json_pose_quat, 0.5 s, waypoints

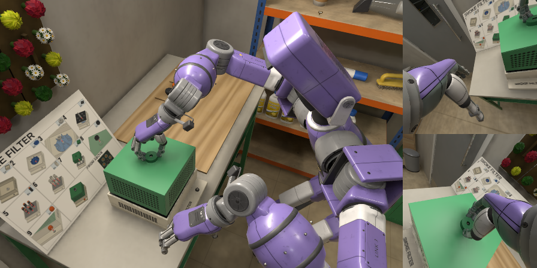R 595 -13 202, 0 5 -100, 100 6 0, 29, tips 15 25 124, 23 70 125, 6 69 126, -10 43 56. L 504 253 202, 0 0 -100, -100 0 0, 96, tips 15 12 123, 21 -106 124, 4 -106 125, -13 -107 122. Base. Camera 536 566 882, -11 -69 -72, -99 11 4
{"right": {"position": [0.595, -0.013, 0.202], "rotation": [0.017, -0.685, -0.728, -0.020], "gripper": 0.029, "thumb": [0.015, 0.025, 0.124], "index": [0.023, 0.070, 0.125], "middle": [0.006, 0.069, 0.126], "ring": [-0.010, 0.043, 0.056]}, "left": {"position": [0.504, 0.253, 0.202], "rotation": [0.000, 0.707, -0.707, 0.000], "gripper": 0.096, "thumb": [0.015, 0.012, 0.123], "index": [0.021, -0.106, 0.124], "middle": [0.004, -0.106, 0.125], "ring": [-0.013, -0.107, 0.122]}, "base": [0.000, 0.000, 0.000]}

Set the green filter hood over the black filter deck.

{"right": {"position": [0.595, -0.015, 0.194], "rotation": [0.017, -0.685, -0.728, -0.019], "gripper": 0.015, "thumb": [0.016, 0.048, 0.117], "index": [0.022, 0.061, 0.123], "middle": [0.006, 0.055, 0.120], "ring": [-0.010, 0.042, 0.056]}, "base": [-0.001, 0.000, -0.001]}
